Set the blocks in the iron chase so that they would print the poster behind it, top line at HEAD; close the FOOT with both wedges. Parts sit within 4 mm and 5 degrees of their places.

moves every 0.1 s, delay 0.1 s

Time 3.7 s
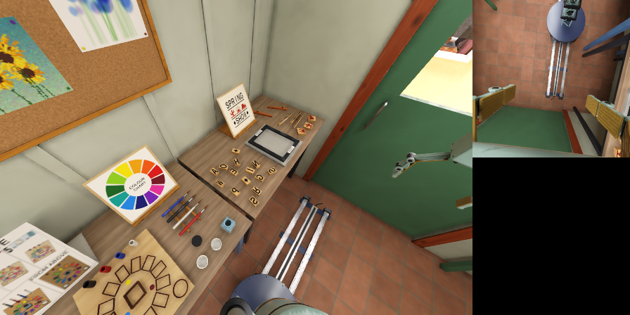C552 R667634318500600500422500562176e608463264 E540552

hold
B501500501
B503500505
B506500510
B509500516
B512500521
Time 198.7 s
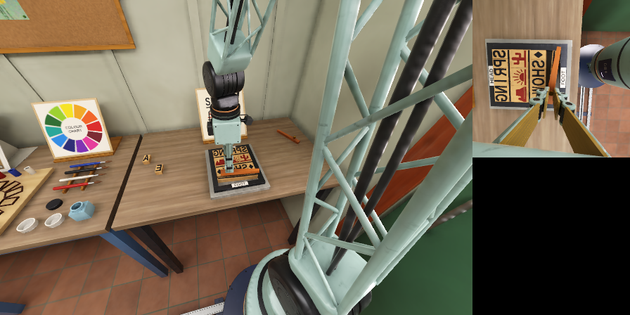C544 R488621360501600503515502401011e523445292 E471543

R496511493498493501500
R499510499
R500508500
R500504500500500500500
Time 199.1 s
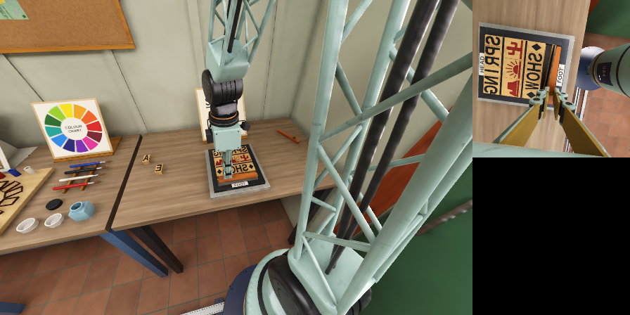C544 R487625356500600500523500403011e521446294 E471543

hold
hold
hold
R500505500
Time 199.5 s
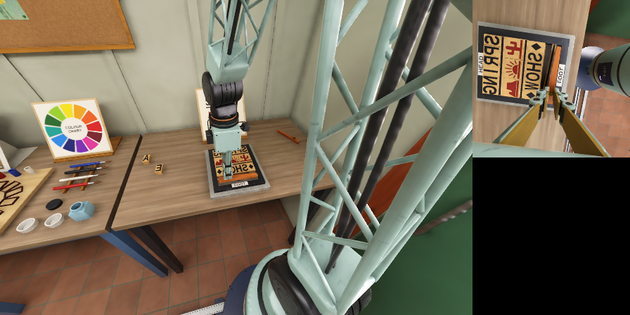C544 R487626356500600500523500403011e521446295 E471543

R500510500
R500512500
R500510500
R500509500
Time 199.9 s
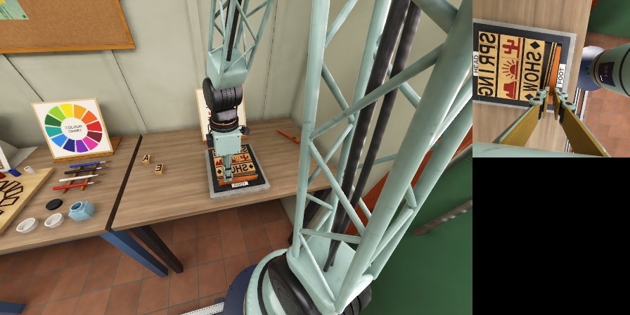C544 R487630356500600500523500403011e519447299 E471543

R500508500500499500500
R500505502500498500500
R500502504500497500500
R501500506500496500500
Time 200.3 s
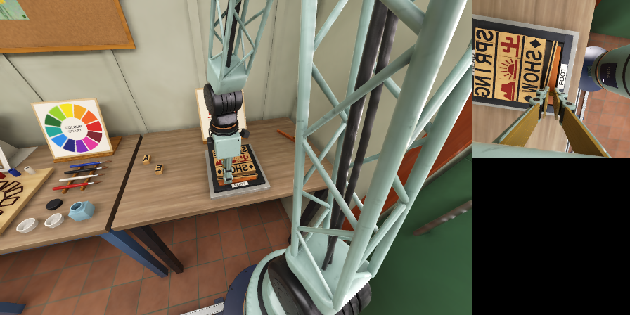C544 R487633357500600500526500403011e517448302 E471543

R501500506500495500500
R500500506
R500500505501498499500
R500500503
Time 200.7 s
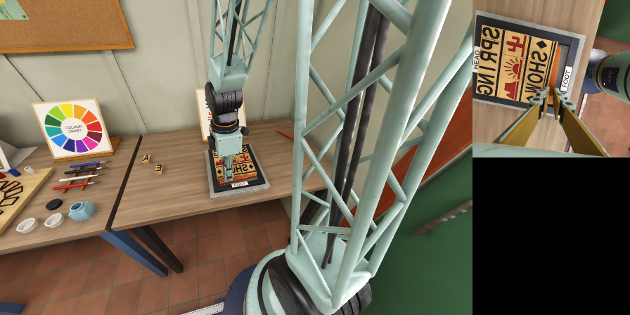C544 R487633360500600500531500405011e517449304 E471543

hold
R500499498501501500500
R500499495501503500500
R501500492500505500500
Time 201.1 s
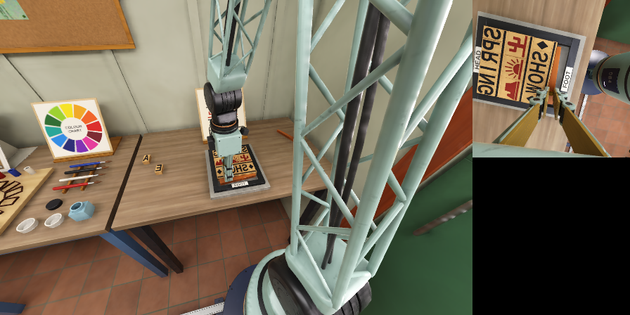C544 R487633359501600501530500405011e516449304 E471543

R502500491499506500500
R502500493499504501500
R502500496
R501501499
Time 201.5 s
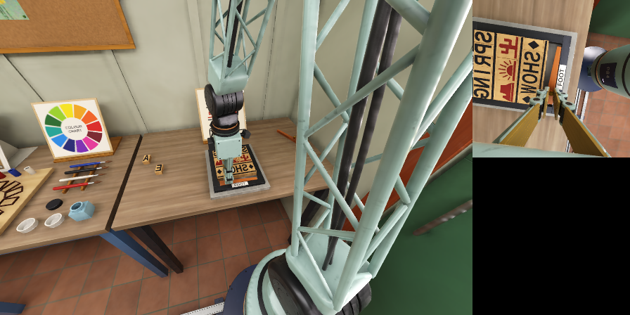C544 R488633356500600500524500403011e518448301 E471543

hold
hold
R500500499500500500513
hold
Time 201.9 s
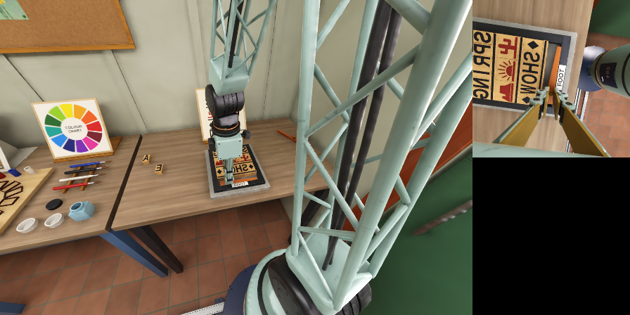C544 R488633356500600500524500403011e517448302 E471543

hold
hold
hold
hold
R500497501
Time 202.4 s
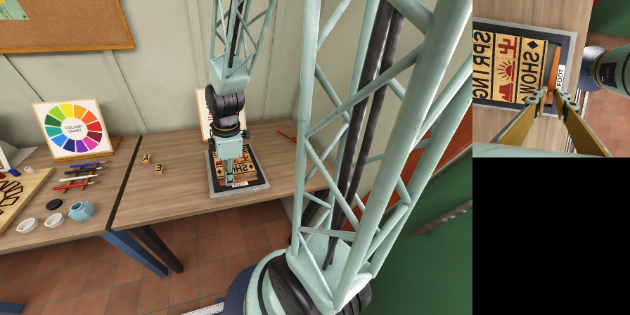C544 R488633356500600500524500403025e518448301 E471543

R500491500
R505487504500502500500
R514488513500505500500
R525493523499508500500
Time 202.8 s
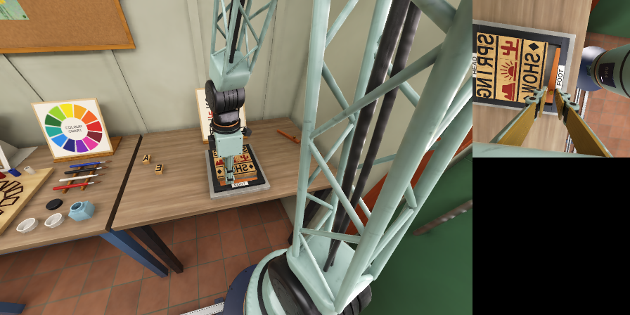C544 R489630357500600501523501403025e520447298 E471543

R534497530499510499500
R538500536500512499500
R540501537501512498500
R541501537501512497500
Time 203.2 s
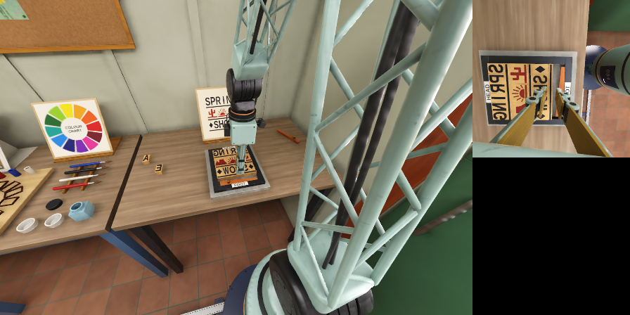C544 R502627369498600499508499400025e525448304 E471543

R540500536501512497500
R540501536502512497500
R540501536502511497500
R540501536501511497500
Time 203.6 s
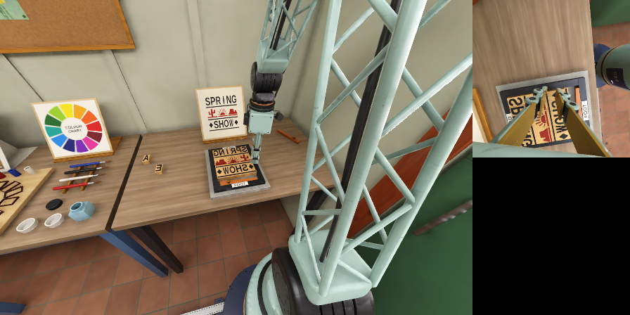C544 R519627385497600499490498400025e531450314 E471543

R541500537501512497500
R541500537502512497500
R540501536502512497500
R540501536501511497500
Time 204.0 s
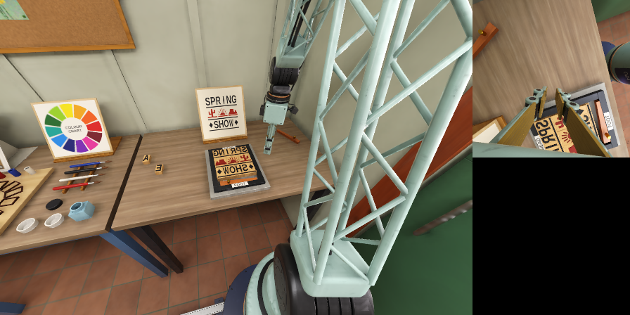C544 R536627401497600499473498404025e538454325 E471543

R540501537501511497500
R540501537501512497500
R540501537502512497500
R540501537502512498500
